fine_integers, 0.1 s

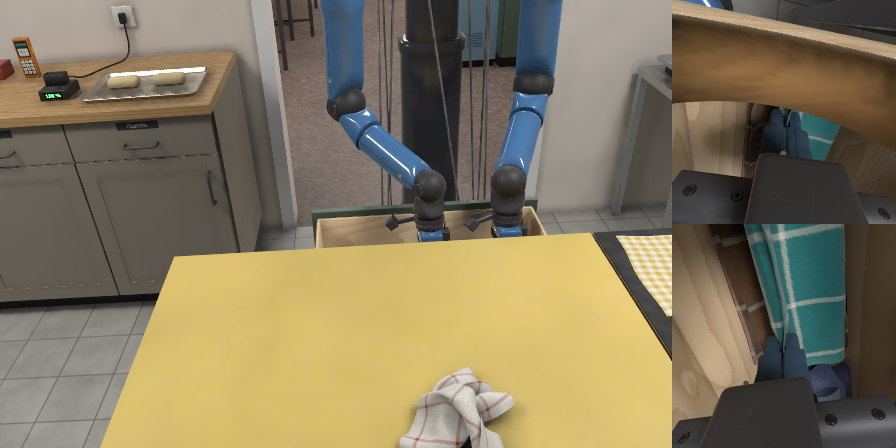R 331 -54 645, 16 0 -99, 99 0 16, 6. L 328 124 643, 16 0 -99, 99 0 16, 4. Base. Camera 1492 -210 1547, -84 -4 -54, -1 100 -7
33104,-5437,64474,21353,21430,1732,604,32843,12365,64290,21404,21356,1682,436,0,0,0

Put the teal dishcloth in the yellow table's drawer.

32967,-5437,64450,21378,21455,1685,1104,32617,12466,64267,21475,21427,1545,1436,2,-3,-1
